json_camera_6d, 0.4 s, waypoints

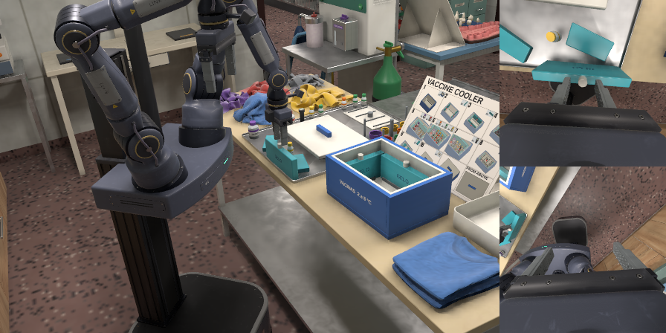R -66 -207 1184, 10 87 48, -36 48 -80, 110. L 106 -95 1740, 10 87 48, 41 40 -82, 44. Base. Camera 883, -10 -87 -48
{"right": {"position": [-0.066, -0.207, 1.184], "rotation": [0.929, 0.093, -0.359, -0.358, 0.480, -0.801], "gripper": 0.110}, "left": {"position": [0.106, -0.095, 1.740], "rotation": [0.909, -0.274, 0.315, 0.406, 0.403, -0.820], "gripper": 0.044}, "base": [0.000, 0.000, 0.000]}

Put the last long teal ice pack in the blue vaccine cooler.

{"right": {"position": [-0.066, -0.207, 1.184], "rotation": [0.929, 0.094, -0.358, -0.358, 0.480, -0.801], "gripper": 0.110}, "left": {"position": [0.108, -0.078, 1.749], "rotation": [0.908, -0.274, 0.315, 0.406, 0.401, -0.821], "gripper": 0.044}, "base": [0.000, 0.000, 0.000]}
